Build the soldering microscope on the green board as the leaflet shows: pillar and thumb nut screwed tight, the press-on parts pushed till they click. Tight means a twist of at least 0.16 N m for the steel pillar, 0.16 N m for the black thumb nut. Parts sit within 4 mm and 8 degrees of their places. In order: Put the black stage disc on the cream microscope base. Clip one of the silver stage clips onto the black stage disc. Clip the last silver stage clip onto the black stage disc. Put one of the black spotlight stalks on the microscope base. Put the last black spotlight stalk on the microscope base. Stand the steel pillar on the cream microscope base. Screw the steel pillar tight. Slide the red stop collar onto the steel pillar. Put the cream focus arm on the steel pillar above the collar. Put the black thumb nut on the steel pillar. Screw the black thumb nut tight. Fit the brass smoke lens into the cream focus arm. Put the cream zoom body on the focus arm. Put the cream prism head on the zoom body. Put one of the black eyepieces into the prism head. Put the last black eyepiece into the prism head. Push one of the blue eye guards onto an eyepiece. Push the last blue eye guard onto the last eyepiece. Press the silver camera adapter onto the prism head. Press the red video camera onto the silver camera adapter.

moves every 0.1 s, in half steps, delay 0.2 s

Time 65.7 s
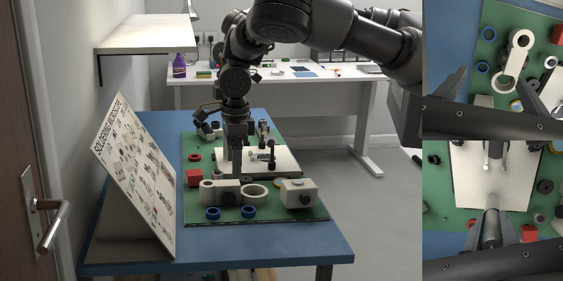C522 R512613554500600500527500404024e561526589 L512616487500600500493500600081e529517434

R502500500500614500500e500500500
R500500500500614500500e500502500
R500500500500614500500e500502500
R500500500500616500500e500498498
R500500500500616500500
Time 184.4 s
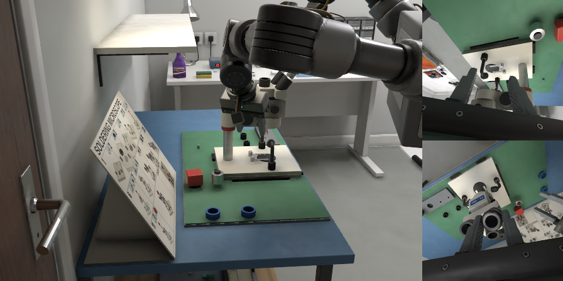C522 R558570550473596490485485402030e592488615 L525602513522586545410500544051e528529422

R498504500500500502500
R496506500e500500498
R494508499e498502498
R490514499e492506499
R488518499
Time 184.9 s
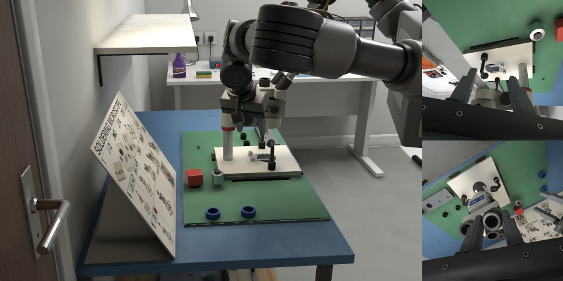C522 R558570550472595490485485402030e592488615 L525602513522586545410500544051e528529422

R486520500
R488516499
R492510499
R498504500
hold
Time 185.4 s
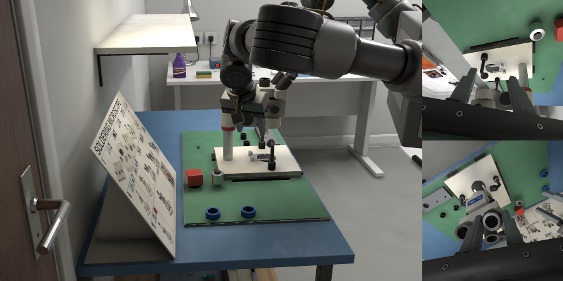C522 R555574549472596490485485402030e589491614 L525602513522586545410500544051e528529422

hold
hold
R500500500500500500512
hold
hold
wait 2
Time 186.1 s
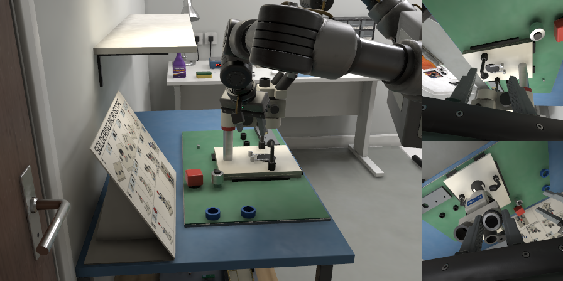C522 R555575549472595490485485402034e589491614 L525602513522586545410500544051e528529422

hold
R508478503
R517442506
R523420527498500496500
R523428559497502490500
R514466588496506483500e556506573
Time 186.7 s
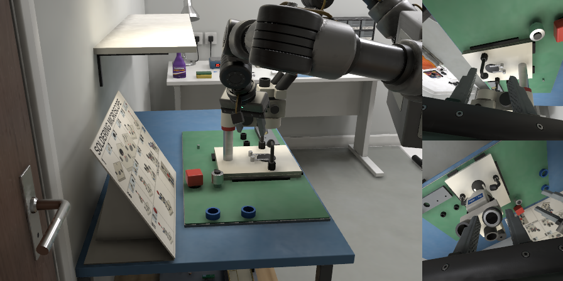C522 R556571550472595490485485402042e592489615 L525602513523586545410500544051e528529422

R500506605496508481500
R490540606498506482500
R486558601498506482500
R483568595498508482505
R482574588498508482500
